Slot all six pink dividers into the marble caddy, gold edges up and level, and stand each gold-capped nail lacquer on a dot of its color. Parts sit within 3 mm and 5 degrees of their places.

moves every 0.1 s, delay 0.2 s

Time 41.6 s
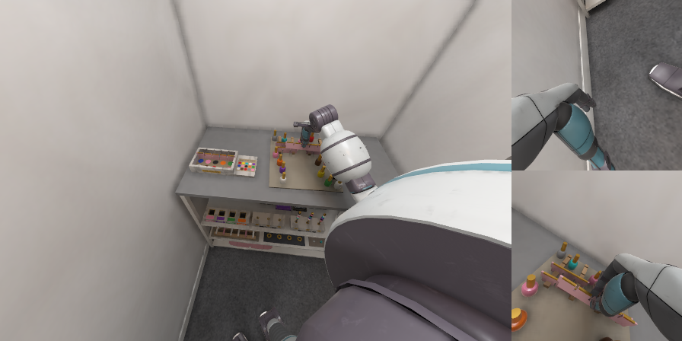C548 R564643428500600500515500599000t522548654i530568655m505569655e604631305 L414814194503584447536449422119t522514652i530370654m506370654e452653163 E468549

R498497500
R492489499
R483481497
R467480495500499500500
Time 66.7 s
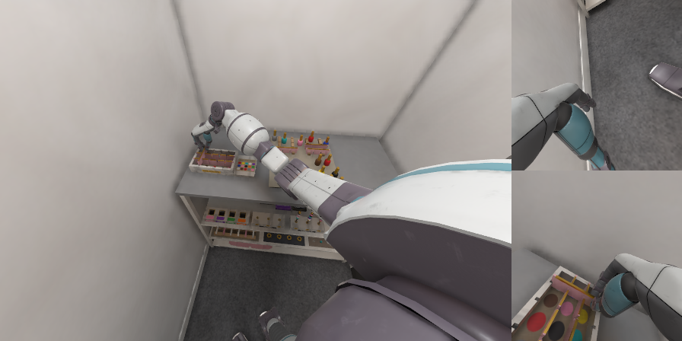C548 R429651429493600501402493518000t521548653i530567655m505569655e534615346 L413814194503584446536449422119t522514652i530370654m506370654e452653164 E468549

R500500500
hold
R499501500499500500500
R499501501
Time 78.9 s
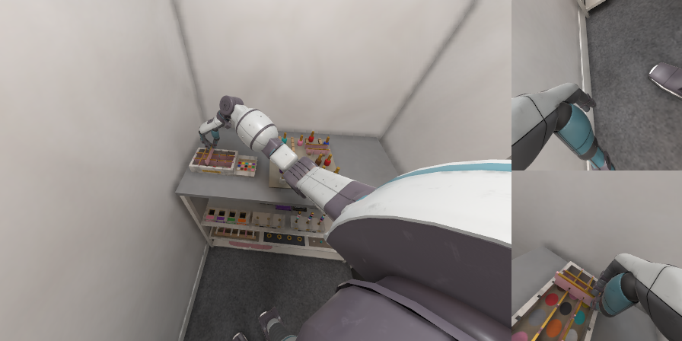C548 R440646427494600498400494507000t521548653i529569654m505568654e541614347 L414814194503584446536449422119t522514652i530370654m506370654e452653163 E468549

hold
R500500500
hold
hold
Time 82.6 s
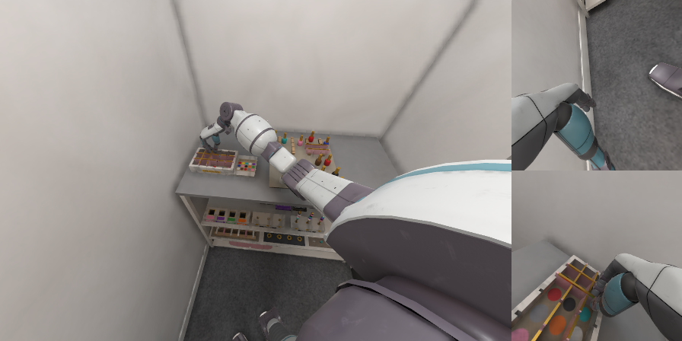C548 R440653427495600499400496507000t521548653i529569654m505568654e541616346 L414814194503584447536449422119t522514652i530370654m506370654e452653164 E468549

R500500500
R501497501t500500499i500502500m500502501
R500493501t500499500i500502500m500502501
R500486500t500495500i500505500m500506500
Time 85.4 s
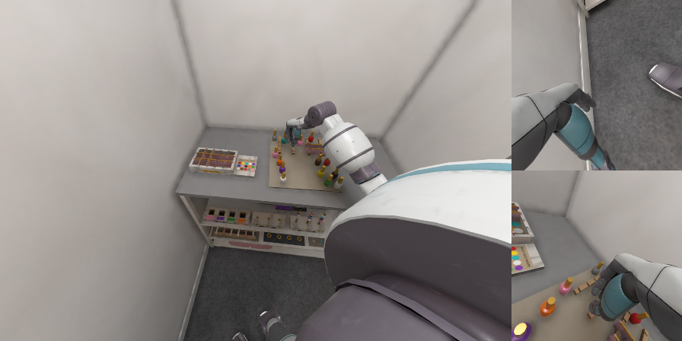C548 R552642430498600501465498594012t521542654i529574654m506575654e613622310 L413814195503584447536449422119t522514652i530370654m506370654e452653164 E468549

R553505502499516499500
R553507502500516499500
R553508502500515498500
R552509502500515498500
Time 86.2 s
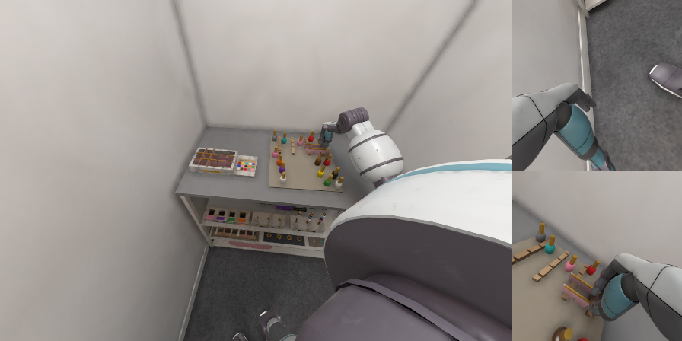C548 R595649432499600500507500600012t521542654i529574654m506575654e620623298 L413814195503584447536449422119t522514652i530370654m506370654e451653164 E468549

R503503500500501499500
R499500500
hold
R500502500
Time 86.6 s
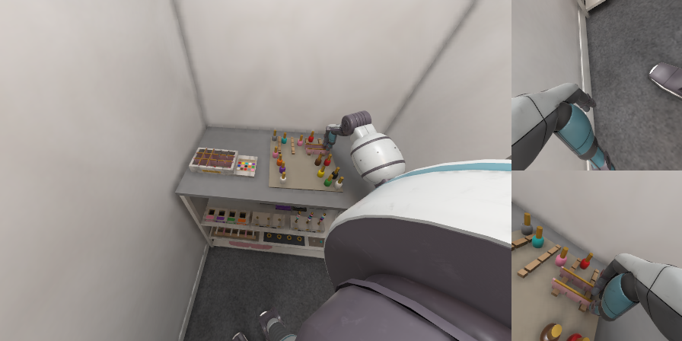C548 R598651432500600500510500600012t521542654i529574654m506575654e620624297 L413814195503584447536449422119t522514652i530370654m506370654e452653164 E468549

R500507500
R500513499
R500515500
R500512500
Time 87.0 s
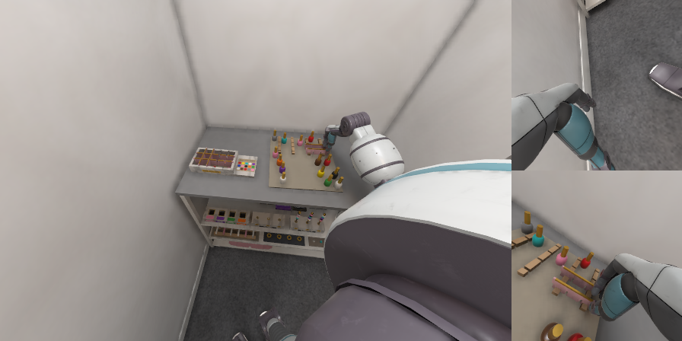C548 R598654432500600500510500600012t521542654i529574654m506575654e619625296 L413814195503584446536449422119t522514652i530370654m506370654e452653164 E468549

R500506500
hold
R500500500
hold
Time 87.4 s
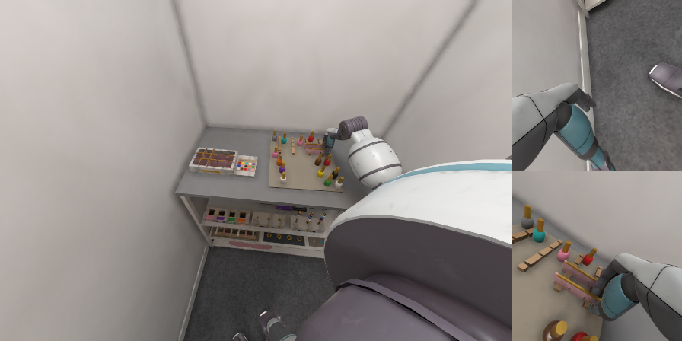C548 R598657432500600500510500600012t521542654i529574654m506575654e618625296 L413814195503584447536449422119t522514652i530370654m506370654e452653164 E468549

Rt500502500
Rt500505500i500496500m500496500
Rt500506500i500495500
Rt500506500m500496500
Rt500505500i500495500m500495500
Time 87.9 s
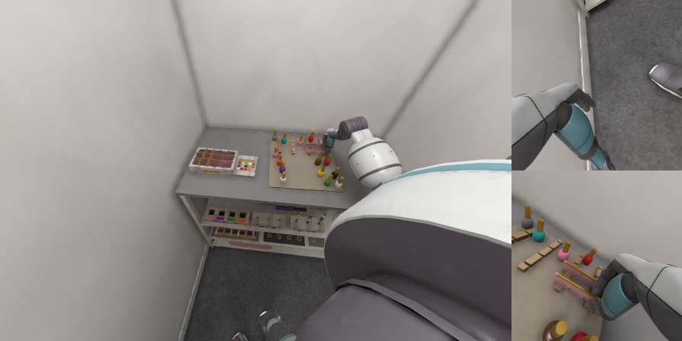C548 R598657432500600500510500600008t521544654i529572655m506573654e618625296 L413814195503584447536449422119t522514652i530370654m506370654e452653164 E468549

Rt500501500i500499500
Rt500502499m499500500
Rt500506497i500497498m500500499
Rt501510497i500495498
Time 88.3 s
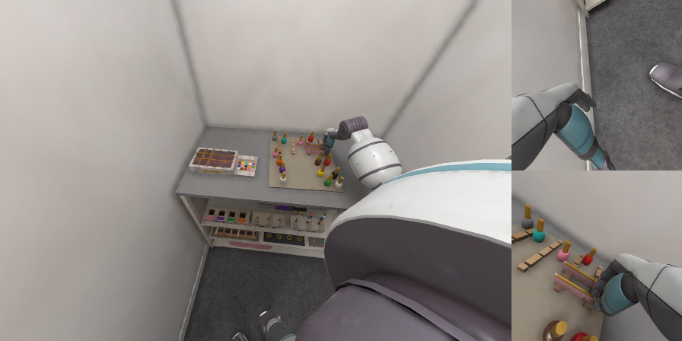C548 R598657432500600500510500600002t521547654i529569655m506569655e619625296 L413814195503584447536449422119t522514652i530370654m506370654e452653164 E468549

R500497500t501508498m500498499
R500493500
R500486500
R500479500
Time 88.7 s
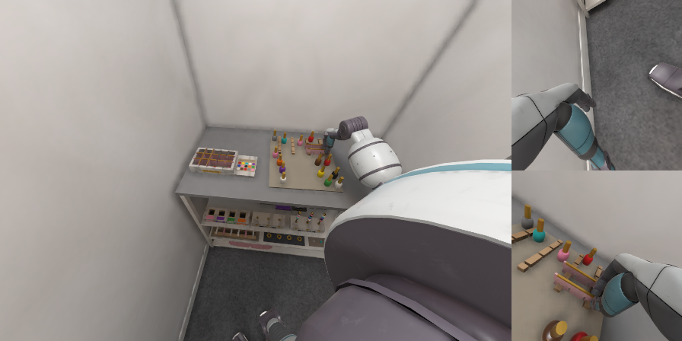C548 R598656432500600500510500600000t521549653i530569655m506570654e619625296 L413814195503584446536449422119t522514652i530370654m506370654e452653164 E468549

R500473500
R500471500
R500479500
hold
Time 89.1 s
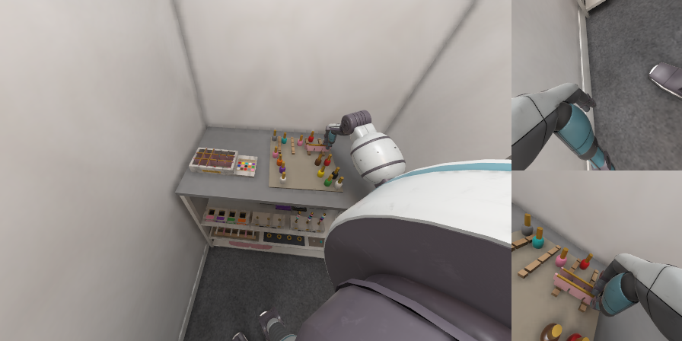C548 R598647432500600501510499600000t521549653i530569655m505570654e621622298 L413814195503584447536449422119t522514652i530370654m506370654e452653164 E468549

hold
hold
R491493500500497500500
R480487499500494500500
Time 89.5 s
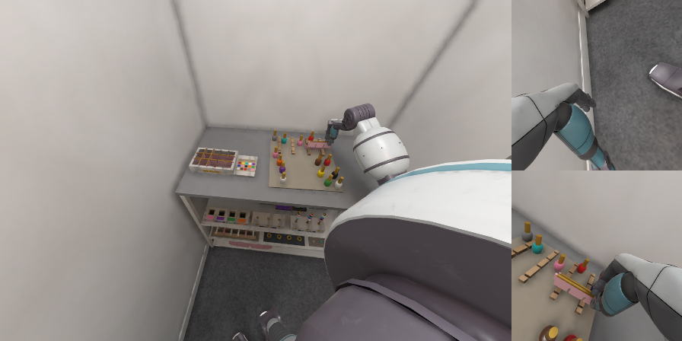C548 R598643432500600500510500600000t521549653i530569655m505570654e621622299 L413814194503584446536449422119t522514652i530370654m506370654e452653164 E468549

R465485499500490500500
R454489498499486500500
R447491498499484500500
R445492498500483501500
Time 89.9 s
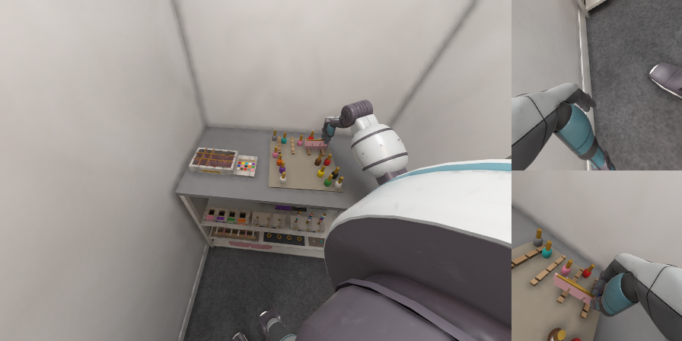C548 R587638431500600500499500600000t521549653i530569655m505570654e621620303 L413814195503584447536449422119t522514652i530370654m506370654e452653164 E468549

R444494497500483501500
R445495497500483501500
R445496498500483501500e484501518
R444497498499483501500
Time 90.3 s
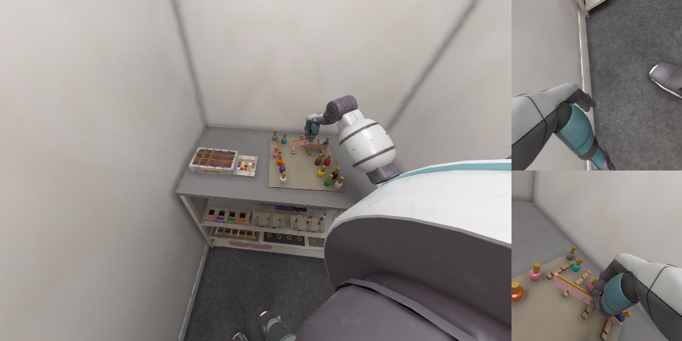C548 R564636430501600500475500597000t521549653i530569655m505570654e617619310 L413814195503584446536449422119t522514652i530370654m506370654e452653164 E468549

R443498498499484501500
R444498498500484501500
R444499497500483502500
R445499498500483502500
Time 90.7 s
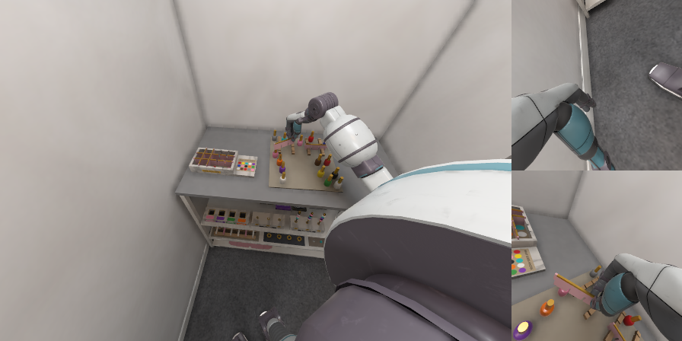C548 R541634429501600500452501588000t521549653i530569655m505570654e609619318 L413814195503584446536449422119t522514652i530370654m506370654e452653164 E468549

R445499498500483501500
R444500498500483501500
R444500498500484501500e466503521
R444501498500484501500e463503520
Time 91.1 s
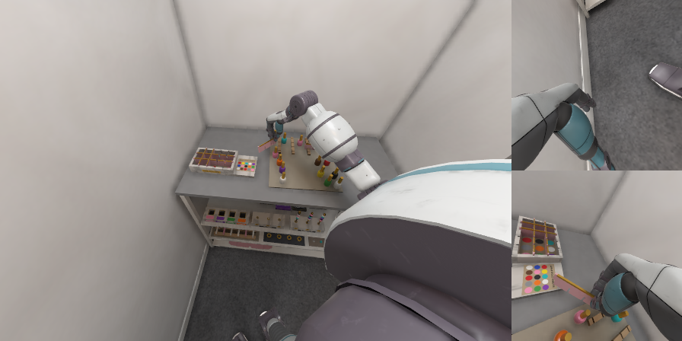C548 R517634429500600500432500573000t521549653i530569655m505570654e598618328 L413814195503584446536449422119t522514652i530370654m506370654e452653164 E468549

R444502497500483501500e462501520
R444500498500483501500
R445503498500484501500
R445504498500484501500
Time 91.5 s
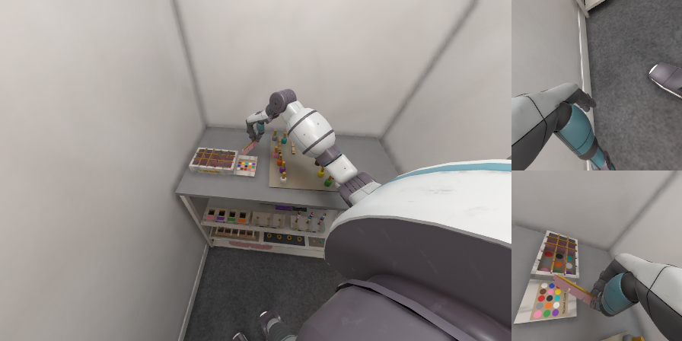C548 R494634428500600500416500555000t521549653i530569655m505570654e582619336 L413814195503584447536449422119t522514652i530370654m506370654e452653164 E468549

R445504497500483501500
R445505497500483500500
R446508498500484500500
R450511498500486501500
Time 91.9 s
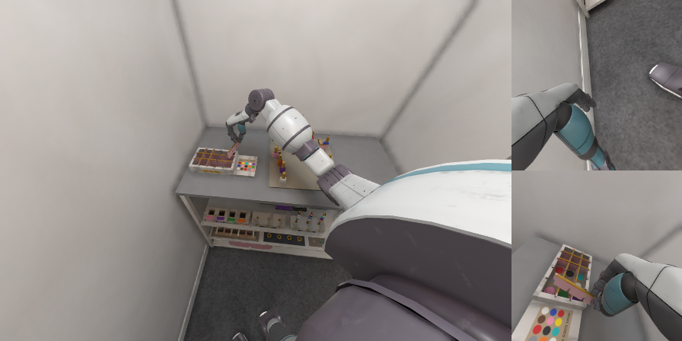C548 R470636427499600499405500532000t521549653i530569655m505570654e565616344 L413814194503584446536449422119t522514652i530370654m506370654e452653164 E468549

R464513498500490501500t500506498m501497498
R479515499500494501500
R492510500500497500500
hold
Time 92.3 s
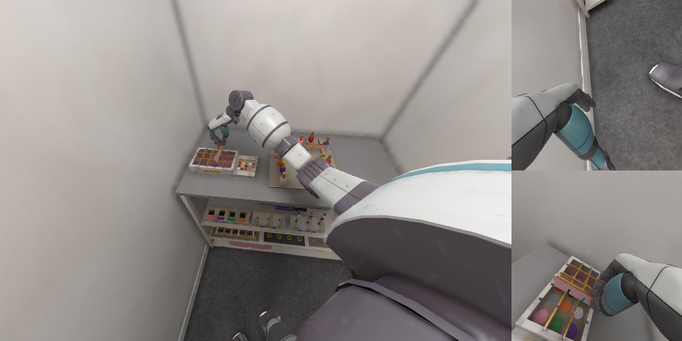C548 R452641426500600499401500515000t521549653i530569655m506570654e552614347 L414814194503584446536449422119t522514652i530370654m506370654e452653163 E468549

hold
hold
R500502500499501501500
R500504500497501502500
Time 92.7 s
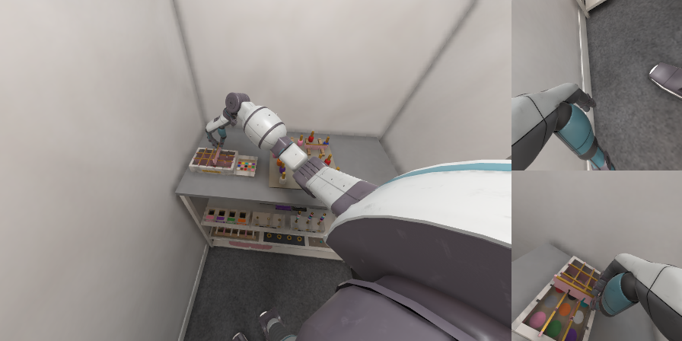C548 R450642426500600499401500513000t521549653i530569655m506570654e550614347 L413814195503584447536449422119t522514652i530370654m506370654e452653164 E468549

R500505499
R500505499500501500500
hold
hold
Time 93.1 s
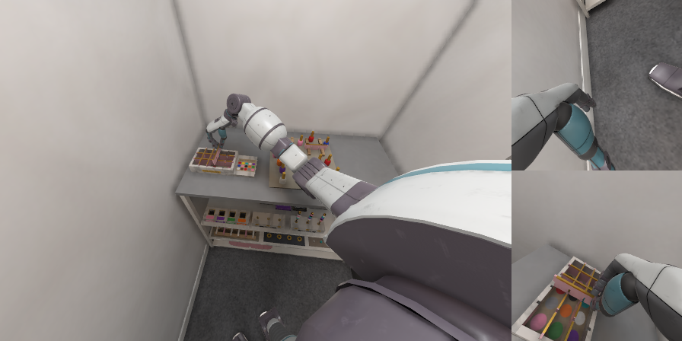C548 R450644426498600496401498514000t521549653i530569654m506570654e550615346 L413814194503584446536449422119t522514652i530370654m506370654e452653163 E468549

R500500500
hold
R500501500
R500503500499500501500
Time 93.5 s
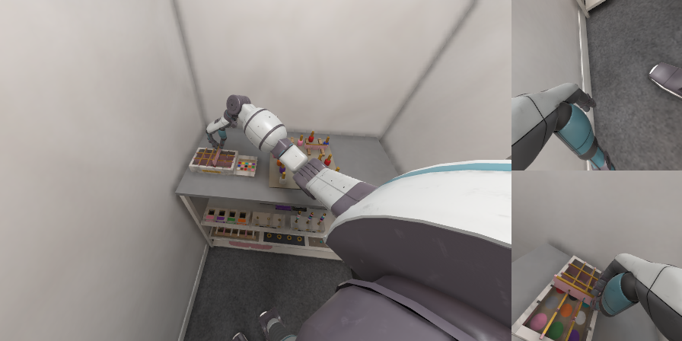C548 R450644426498600497401499515000t521549653i530569654m506570654e551615346 L413814194503584447536449422119t522514652i530370654m506370654e452653164 E468549

R500506501498499501500
R501507501
R500505500
R500503500m500498500
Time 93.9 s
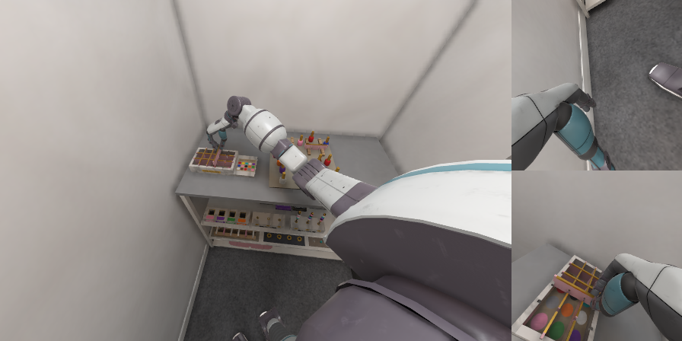C548 R450646426497600495401498514000t521549653i530569654m506570654e550616346 L414814194503584446536449422119t522514652i530370654m506370654e452653163 E468549

hold
hold
hold
R500504500
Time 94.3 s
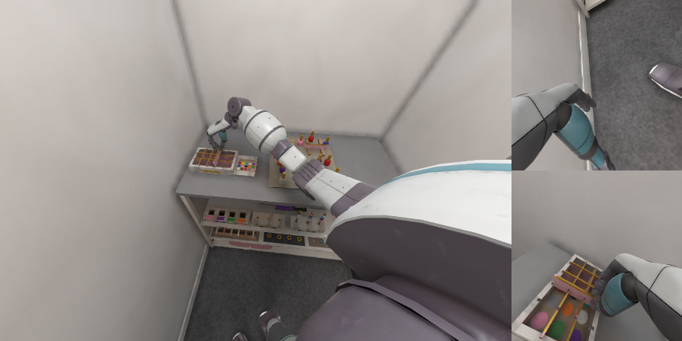C548 R450647426497600495401498514000t521549653i530569654m506570654e550616346 L413814194503584447536449422119t522514652i530370654m506370654e452653164 E468549

R501507500501501501500
R500508500502501501500
R500505500502500500500
R500502499
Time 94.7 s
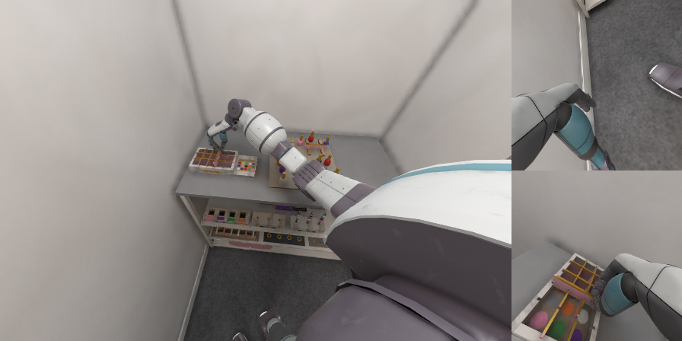C548 R451650426497600496401497515000t521549653i530569654m506570654e551617345 L414814194503584446536449422119t522514652i530370654m506370654e452653163 E468549

hold
hold
hold
R500498501499500501500
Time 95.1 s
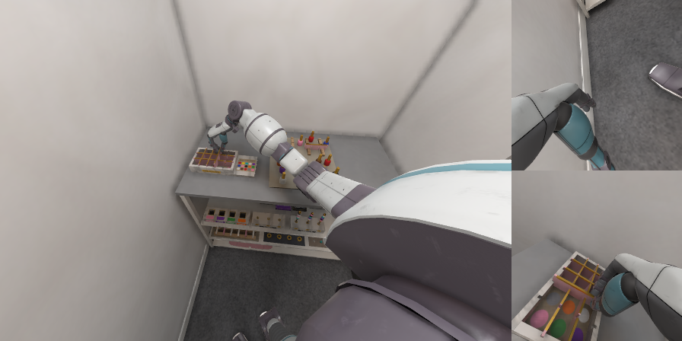C548 R451650426497600497401497514000t521549653i530569654m506570654e551617345 L413814194503584447536449422119t522514652i530370654m506370654e452653164 E468549

R500498501
R500500500
R500503500
R500503500
hold
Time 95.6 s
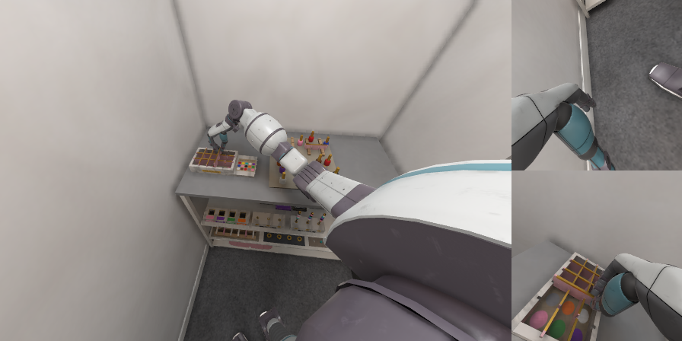C548 R450650426496600497401497514000t521549653i530569654m506570654e551617345 L413814194503584447536449422119t522514652i530370654m506370654e452653164 E468549

hold
R500501500
R500502500
R500504500
R500504500
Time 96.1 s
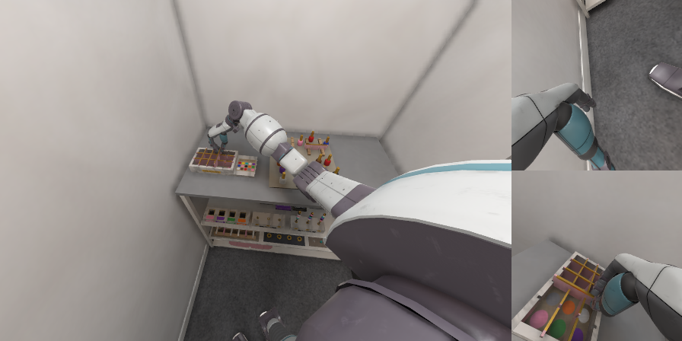C548 R450651426496600497401497514000t521549653i530569654m506570654e551618345 L413814194503584447536449422119t522514652i530370654m506370654e452653164 E468549

R500503500
R500501500501500500500
hold
hold
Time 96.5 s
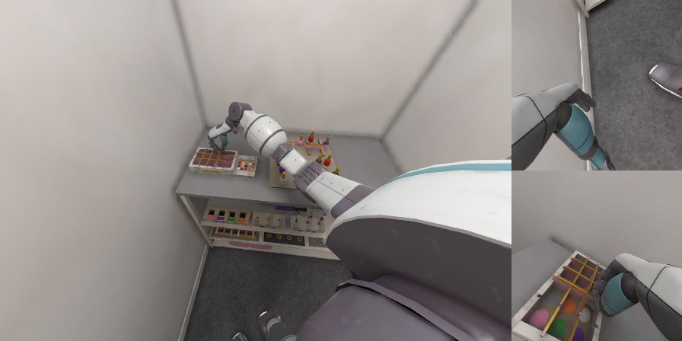C548 R450652426496600497401497514000t521549653i530569654m506570654e551618344 L413814194503584446536449422119t522514652i530370654m506370654e452653164 E468549

R500502500499500500500
R500505500
hold
hold
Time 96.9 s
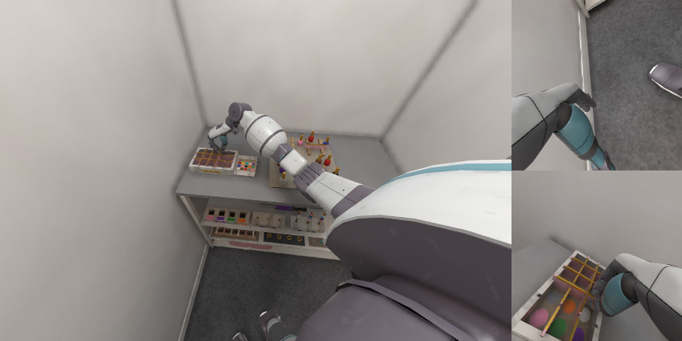C548 R450653426496600497401497514000t521549653i530569654m506570654e550618344 L413814195503584447536449422119t522514652i530370654m506370654e452653164 E468549

R501502500t501505499i500496499
R501503500t500502500i500499500m500499500
R500502500t500499500i500501500m500501500
R500501500
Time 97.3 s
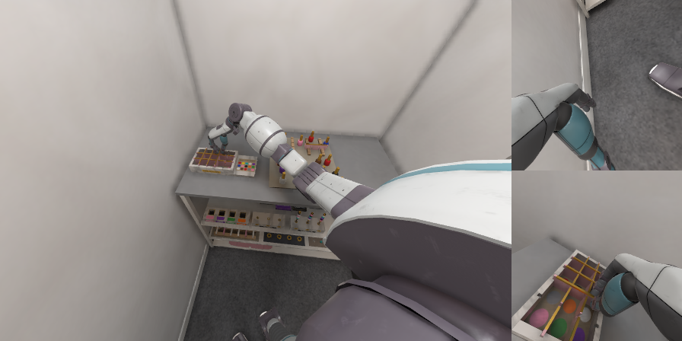C548 R450653426496600497401496514001t521548654i530569655m506569654e551618344 L413814195503584447536449422119t522514652i530370654m506370654e452653164 E468549

R500498500t500499499m500502500
R500494500i500501500
R500487500t500497500i500503500m500504500
R502481501500501500500t500496500i500504500
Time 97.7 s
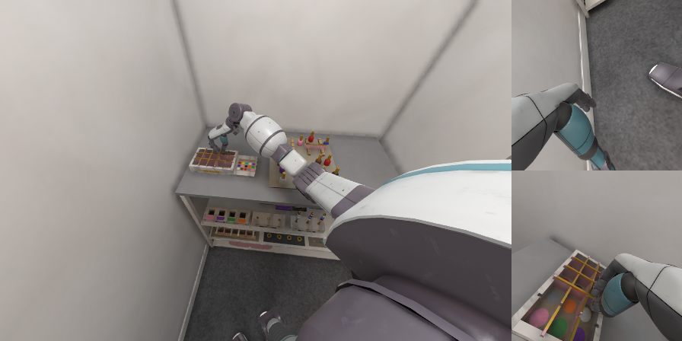C548 R450653426496600497401497514004t521547653i530570655m506571654e551618344 L414814194503584446536449422119t522514652i530370654m506370654e452653163 E468549

R512480502500504500500t500495500
R525481504499509500500t500497500
R540485506499514499500
R550488508500517499500
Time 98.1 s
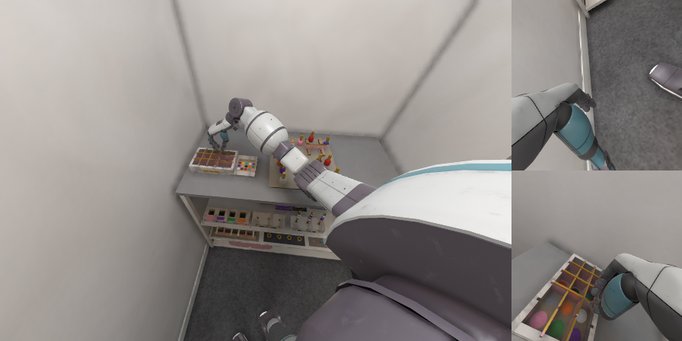C548 R454645427496600497402497518011t521543653i530574655m506574654e556617345 L414814195503584447536449422119t522514652i530370654m506370654e452653164 E468549

R555492508500519499500e541508485
R556494508500520500500
R555495508500520499500
R555495509500519499500
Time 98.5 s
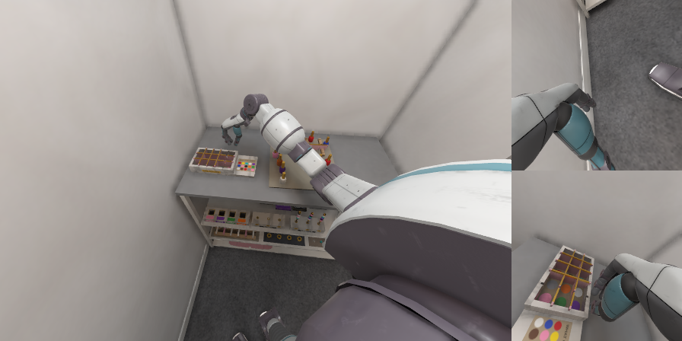C548 R475641430496600497410498543012t521542653i530574655m506574654e572620339 L413814194503584447536449422119t522514652i530370654m506370654e452653163 E468549

R555497508500519499500
R556499508500519499500
R556499508500520499500
R556500509500520498500e527501483
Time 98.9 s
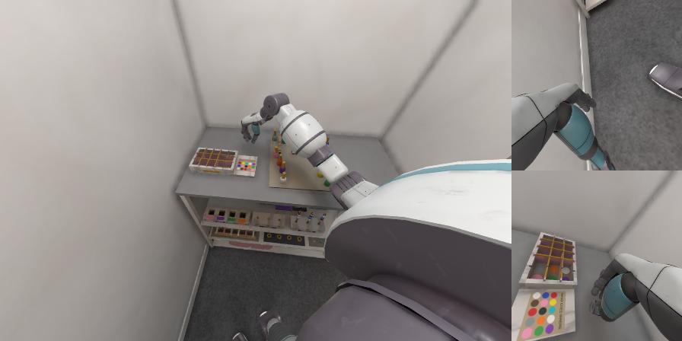C548 R498639433496600498426498567012t521542653i530574655m506574654e588620332 L414814194503584447536449422119t522514652i530370654m506370654e452653163 E468549

R555501509500519498500
R555501509500519499500
R555502508500520499500
R556503508500520498500
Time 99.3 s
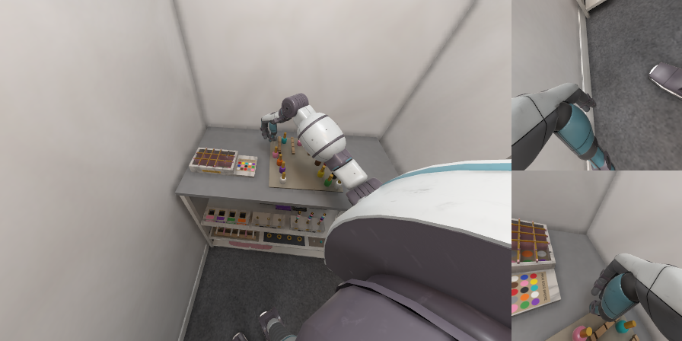C548 R522639437497600499448499585012t521542653i530574655m506574654e599620325 L413814194503584447536449422119t522514652i530370654m506370654e452653164 E468549

R556504508500520498500
R555504509500520498500
R555506509500519498500
R555508509500519498500
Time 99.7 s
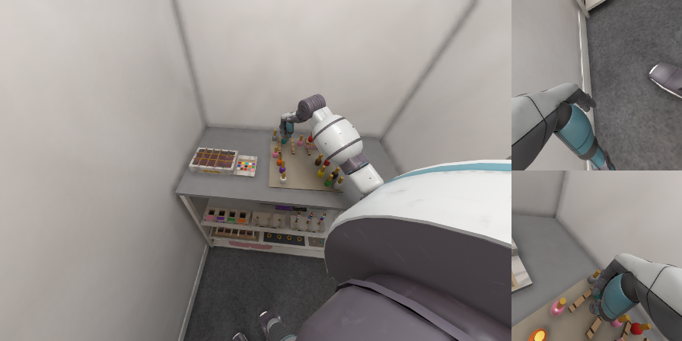C548 R546640440498600500475500597012t521542653i530574655m506574654e607620319 L413814194503584447536449422119t522514652i530370654m506370654e452653164 E468549

R553512508500519499500
R547516507500517499500
R530522505500511498500
R513523502
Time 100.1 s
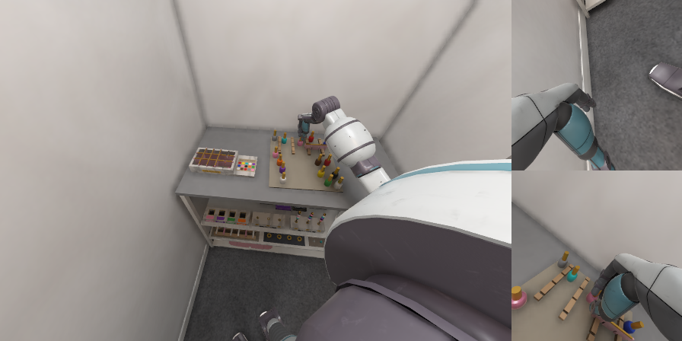C548 R569643443499600500502500600012t521542653i530574655m506574654e611620315 L413814194503584447536449422119t522514652i530370654m506370654e452653164 E468549

R502516500500501499500
R500506500
hold
hold
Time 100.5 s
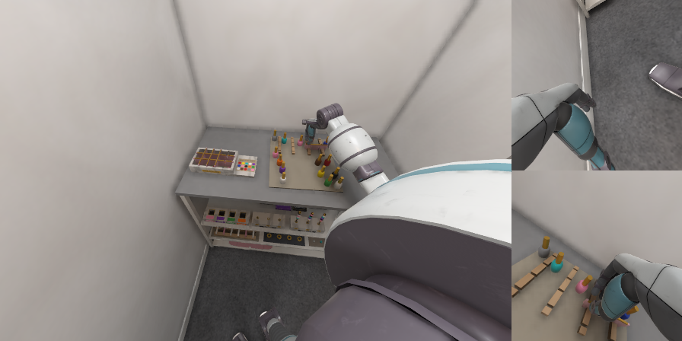C548 R575651444500600500509500600012t521542653i530574655m506574654e610622313 L414814194503584446536449422119t522514652i530370654m506370654e452653163 E468549

R500508499
R500514499
R500516499
R500511500
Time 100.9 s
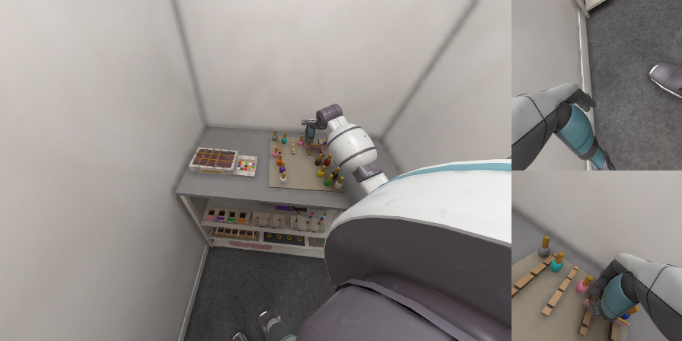C548 R575653444500600500509500600012t521542653i530574655m506574654e610623312 L413814195503584447536449422119t522514652i530370654m506370654e452653164 E468549

R500506500
R500502500
hold
hold
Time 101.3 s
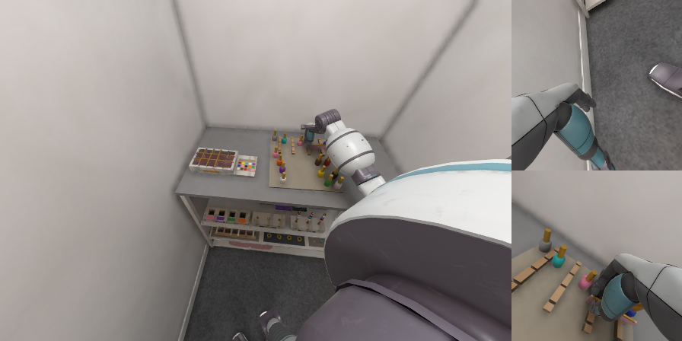C548 R575657444500600500509500600012t521542653i530574655m506574654e609624311 L413814195503584447536449422119t522514652i530370654m506370654e452653164 E468549

Rt500504500i500496500m500498501
Rt500506500i500495500m500496501
Ri500495500
Rt500505500i500494500m500494500
Rt500505500i500494500m500494500
